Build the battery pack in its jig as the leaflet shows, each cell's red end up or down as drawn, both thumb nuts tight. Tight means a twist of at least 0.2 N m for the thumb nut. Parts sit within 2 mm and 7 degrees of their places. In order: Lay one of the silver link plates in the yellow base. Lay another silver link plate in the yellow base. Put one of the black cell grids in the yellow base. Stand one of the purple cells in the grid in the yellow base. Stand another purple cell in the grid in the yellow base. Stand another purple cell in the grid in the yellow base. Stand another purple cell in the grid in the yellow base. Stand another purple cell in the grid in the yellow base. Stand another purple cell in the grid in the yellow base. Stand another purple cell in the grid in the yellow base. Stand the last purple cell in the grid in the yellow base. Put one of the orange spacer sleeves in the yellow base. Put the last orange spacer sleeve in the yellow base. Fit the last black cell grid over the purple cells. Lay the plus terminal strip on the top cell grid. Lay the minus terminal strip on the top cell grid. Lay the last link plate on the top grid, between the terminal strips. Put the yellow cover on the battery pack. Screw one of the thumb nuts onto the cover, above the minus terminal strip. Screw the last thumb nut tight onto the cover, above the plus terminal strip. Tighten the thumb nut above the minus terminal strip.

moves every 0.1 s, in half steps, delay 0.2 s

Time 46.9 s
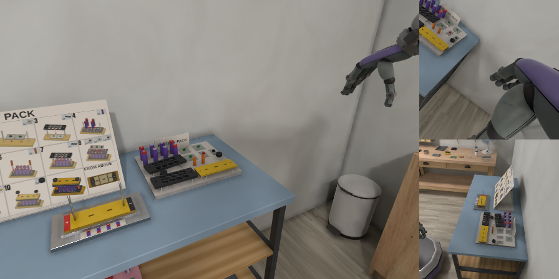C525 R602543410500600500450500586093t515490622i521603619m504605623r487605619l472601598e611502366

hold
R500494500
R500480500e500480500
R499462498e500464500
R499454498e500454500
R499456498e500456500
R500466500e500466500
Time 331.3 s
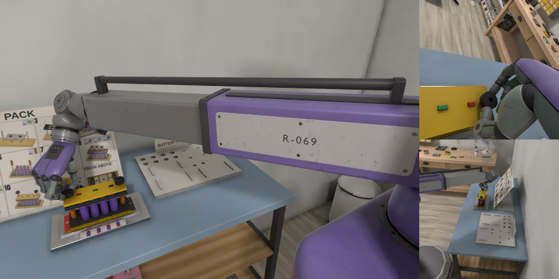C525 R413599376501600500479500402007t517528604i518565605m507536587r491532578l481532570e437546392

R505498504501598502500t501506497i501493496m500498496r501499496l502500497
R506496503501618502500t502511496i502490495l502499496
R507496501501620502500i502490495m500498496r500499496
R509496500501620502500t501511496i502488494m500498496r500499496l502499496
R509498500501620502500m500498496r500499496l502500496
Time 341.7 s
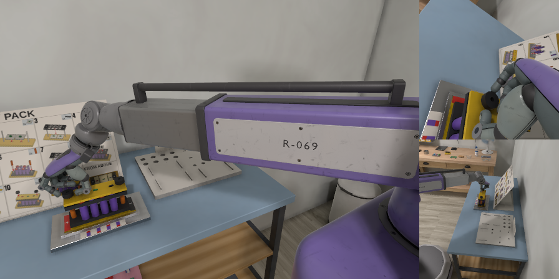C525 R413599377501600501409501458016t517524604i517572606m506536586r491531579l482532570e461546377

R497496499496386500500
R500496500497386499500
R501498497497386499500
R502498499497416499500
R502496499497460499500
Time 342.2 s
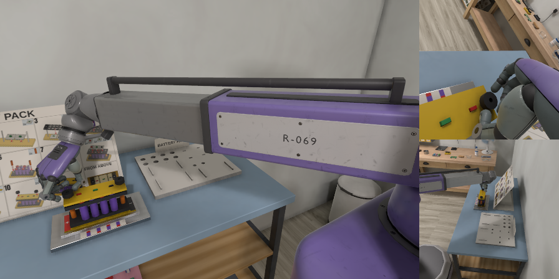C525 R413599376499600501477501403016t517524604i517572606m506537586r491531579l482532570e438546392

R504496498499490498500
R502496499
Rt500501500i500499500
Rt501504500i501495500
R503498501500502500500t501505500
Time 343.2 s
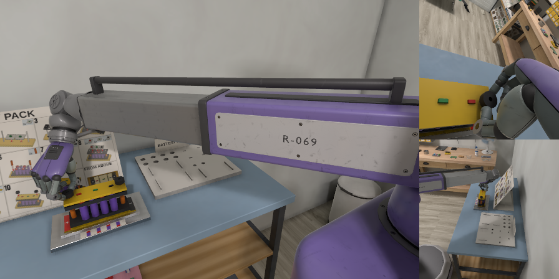C525 R412599376500600500493500400008t518529604i518565605m506537586r491531579l482532570e433547393

R504498503500570500500t501511495i502488493m500498496r500499496l501499497
R505498502500594500500t502518491i504481488l501499496
R506496503501602502500i504482488m500498496r500499496l502499496
R505496502501602502500t503521490i504480488m501498496r500499496l502500496
R505496502501602502500t503521489m501499496r500499496l501500496
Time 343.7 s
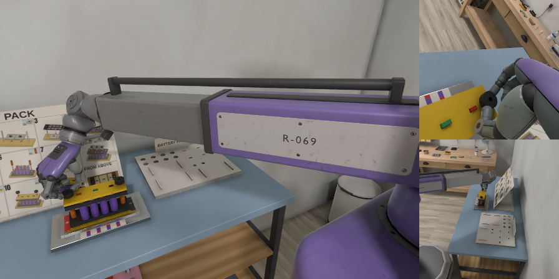C525 R413599377501600500438501421005t517530604i518563604m506535583r491530575l483531566e449546389

R507498501501604502500m500499496r500499496l501499496
R507498501501606502500m500499496r500499496l501499496
R506498499502592504500i503480487m500499496r500499496l501500496
R506498499502578504500m500499496r500499496l500500497
R505498497503568501500m500499496r500499496l500500498
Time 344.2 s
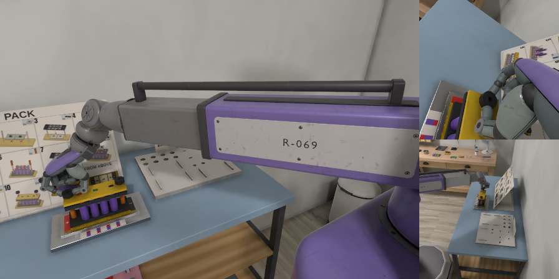C525 R414599377501600499400501498003t517530604i519563605m507533577r492529570l484531560e464546371

R504498498503564501500i503480486m500499496r500500496l500500498
R504498498503562501500
R504498498503564501500
R504498498503564501500t504521488m500501498r500500497
R503498496503564501500
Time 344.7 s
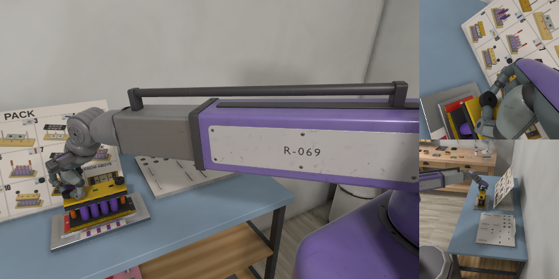C525 R414599377501600499416501554002t517530605i519563605m507531572r492528566l483531556e463546358

R503498496503564501500
R503498496503564501500
R501498497503554501500
R502498499502536499500
R502498499502524499500
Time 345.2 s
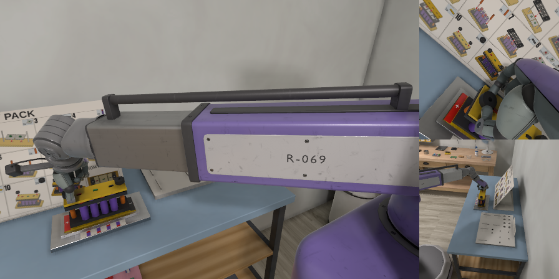C525 R415599377500600499455501589003t517530605i519563605m507532570r492528565l483531556e455546348

R502498499502522499500
R501498497502522499500
R501498497502522499500
R501498497503534501500
R501498497503550501500
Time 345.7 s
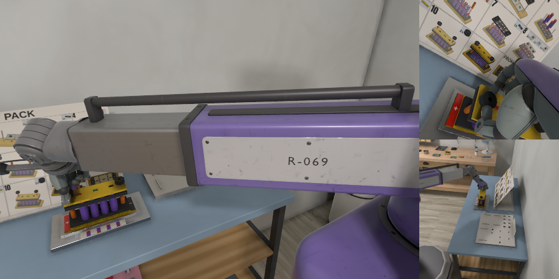C525 R415599377500600499474501597003t517530605i519563605m507532570r492528565l483531556e450546346

R501498497502560499500
R501498497502564499500
R499498498502554499500
R499498498502536499500
R502498499501526497500
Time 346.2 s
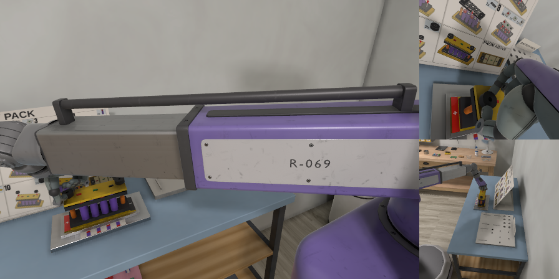C525 R415599376499600500521501598003t516530605i519564605m507532570r492528565l483531556e437546344

R502498499501522497500
R503498501501494502500
hold
hold
R500498500t505521487i504481487
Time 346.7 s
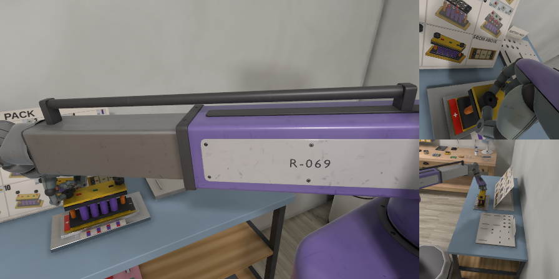C525 R415599376499600499527501596003t518530605i519563605m507532570r492528565l483531556e436546344

hold
Rt503513493i502487493
Rt501502499i501498499r500500499
Rt500499500i501500500r500500499
Ri501501500r499500500
Rt500498500r499500500
Ri500501500r500500499
Rt500495500i500503500r500500499
Rt500493501i499507500m500501507r500500503l499501504
Rt500496500i498506500m500501511l499500505
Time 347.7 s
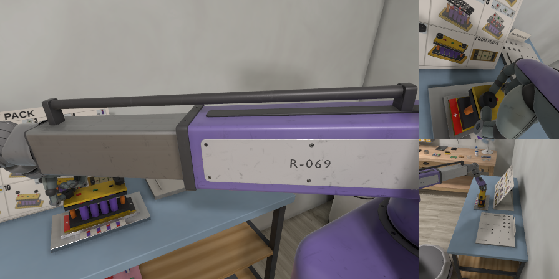C525 R414599376499600500528500596008t517527605i519567606m507532570r492528565l483531556e436546344

Rt500499499m500502511r500502509l499500510
R503498501499482498500i499500500m499503510l500499508
R501498502499436498500r500501505l500501508
R502498504502398499500m500501503r500501503l500502505
R502498504500382500500m500501502r500501503l500502504
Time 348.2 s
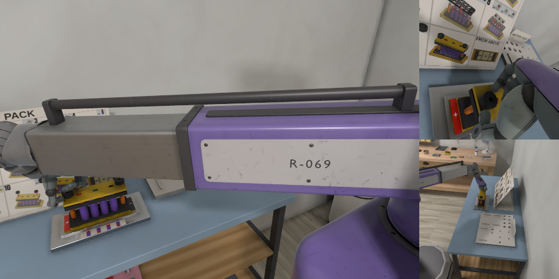C525 R414599376500600499518501598015t517523604i517572606m506535583r492530574l482530566e440546344

R502498504500378500500
R502496504499382503500
R500496504499382503500
R500496504497386504500
R497494504497396504500m500500501
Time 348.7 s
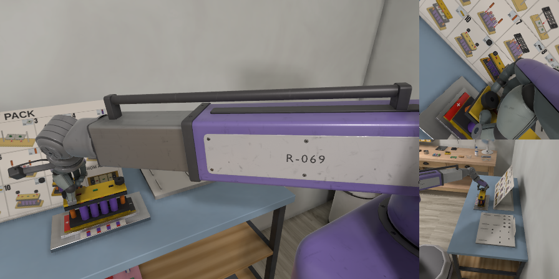C525 R414600377502600500424502565016t517524604i517572606m506536586r492531578l482532570e462546356

R499494503498432505500
hold
hold
R503496501498500501500
hold
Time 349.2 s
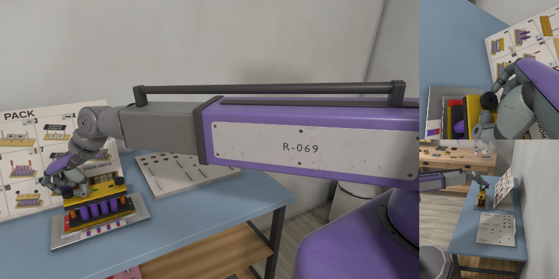C525 R414599377500600501401500511016t517524604i517572606m506536587r492531578l482532570e465546367

hold
Rt500502500i500498499
R502498499498502501500t501505500i501494499
hold
R502498499500502500500t500504500i501495500
R503498501500502500500i501495500
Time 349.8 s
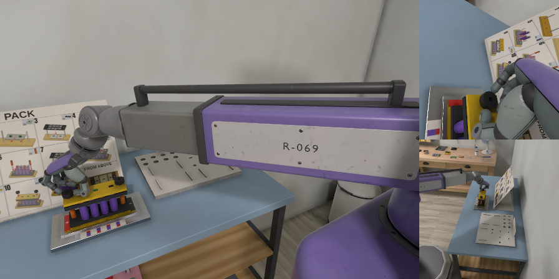C525 R414599377500600500401500511011t518526604i517569605m506536587r492531578l482532570e465546368

R503498501500506500500
R503498501500518500500t500501499i500496498
R504498498500532500500t501509496i502489494m500499497r500499497l501499498
R504498498500538500500t502517492i504483489m500498496r500499496l501499496
R504498500500540500500t503518491i504482488m500498496r500499496l502499496
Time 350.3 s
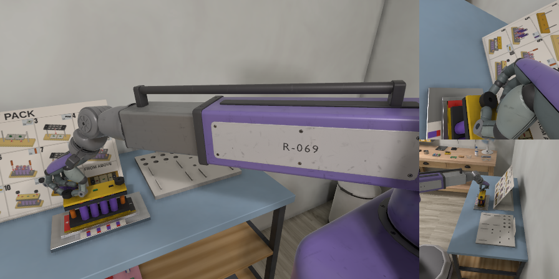C525 R414599377500600500403500524006t517529604i518564605m506536586r492531578l482532570e465546365

R504498500502542499500t504520490i505480487m500498496r500499496l502500496
R504498500503542501500m500498496r500499496l502500496
R504498500503542501500m500499496r500499496l501499496
R504498500501540502500t504520489m500499496r500499496l501499496
R504498500501542502500m500499496r500499496l500499496
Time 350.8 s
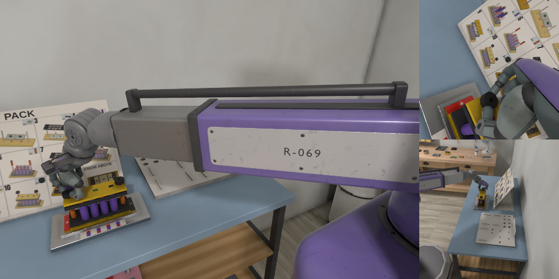C525 R414599377501600500417501556003t516530604i518564605m506533580r492529572l484531563e463546356

R504498500500542500500t505520489m500499496r500499496
R504498500502542499500m500499496r500499496
R504498500503542501500m500499496r500500496l500501498
R504498500503532501500
R503500501501522502500m500500497
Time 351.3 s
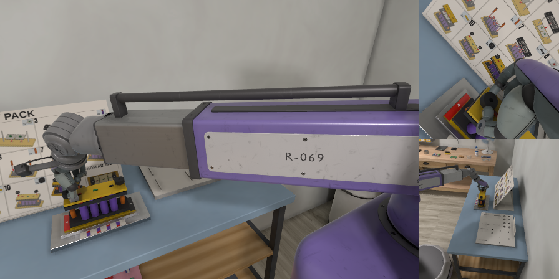C525 R414599377501600500443501582003t515530604i518564605m507531574r492528567l483530558e457546350

R503500501501516502500r500501498
R504500500501516502500
R503498501500498500500t508520489m500501498r500501498
hold
hold
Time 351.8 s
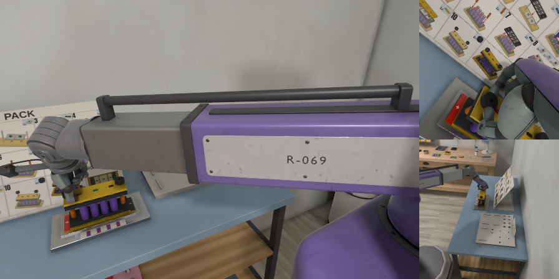C525 R414599377500600500454500589003t514530604i518564605m507531571r492529565l483531557e455546348

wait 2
Rt505516492i503484491
Rt502506498i501494498
Rt500499500i500501500r500500501
Rr500500501
Rt500498500r500500499
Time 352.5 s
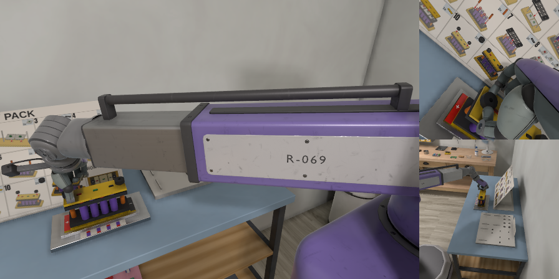C525 R414599377501600499450501587004t515530605i518565606m507532569r492529564l483531557e455546349

Ri500501500r500500499
R502498499t500496500i499503500
Rt501494500i499507500m500500505r500500503l500500503
Rt502496500m500501510r499501507l499500505
Ri500503500m500502511r499501506l499501510
R503494501m500502510r499502509
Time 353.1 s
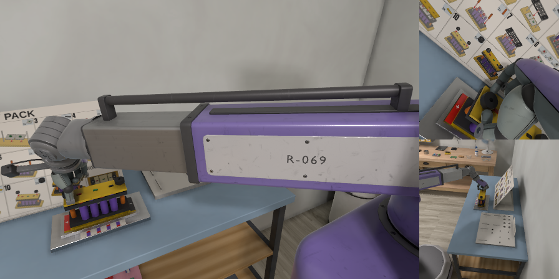C525 R414599377500600500450501587014t515524605i517572605m507532574r492529568l483531559e455546348

R503480501500496500500m500503508
R506464503500488500500
R516460509500466500500m500502503r500501502l500501504
R528464514500444500500
R535472518500428500500r500500501
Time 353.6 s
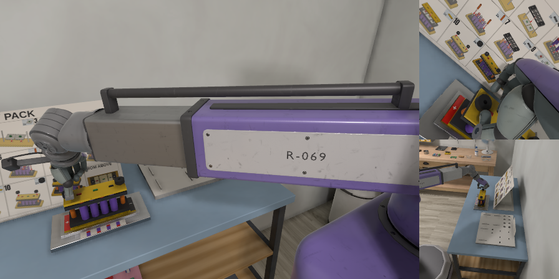C525 R415594377501600500441501581016t517523605i517572605m507536586r492531577l482532568e459541350

R536480519499422503500m500500501
R537484521499418503500
R537486521499418503500
R537488521500418500500
R537490521498418501500
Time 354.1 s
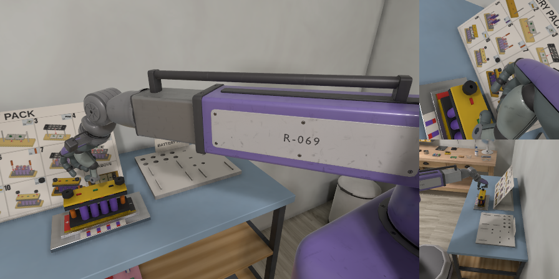C525 R424589382500600501403500525016t517523605i517572605m507536587r492531578l482533570e474537367

R537492521498418501500
R538492520498418501500
R538496520498418501500
R537500521497418499500
R537506521499420498500
